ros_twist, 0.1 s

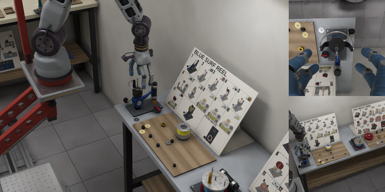R 571 -229 160, 0 0 -100, 0 100 0, 101, tips 19 -59 147, 18 58 147, -18 48 146, -18 -48 147. Base. Camera -119 -1538 1105, 39 72 -58, 88 -47 1

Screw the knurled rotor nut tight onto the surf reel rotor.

twist: {linear: {x: 0.002, y: -0.001, z: 0.022}, angular: {x: 0.00, y: 0.00, z: 0.00}}
gripper: {position: 0.096}
thumb: {thumb_x: 0.000, thumb_y: 0.021, thumb_z: 0.000}
index: {index_x: 0.000, index_y: 0.000, index_z: 0.000}
middle: {middle_x: 0.000, middle_y: 0.000, middle_z: 0.000}
ring: {ring_x: 0.000, ring_y: 0.000, ring_z: 0.000}
cmd_vel: {linear: {x: 0.000, y: 0.000}, angular: {z: 0.00}}
